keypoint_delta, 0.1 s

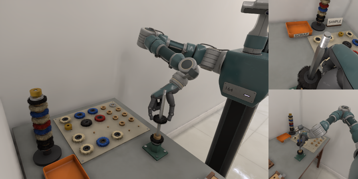R 129 370 551, 1 91 -42, -100 1 1, 34, tips 15 13 124, 15 80 125, 6 45 63, -10 42 57, -22 41 52. Base. Camera 535, 3 43 90, 100 -8 0

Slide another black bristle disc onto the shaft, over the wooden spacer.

R501544500484500500514500500t500509499i501493499m500500500r500499501l501499501 B500500500
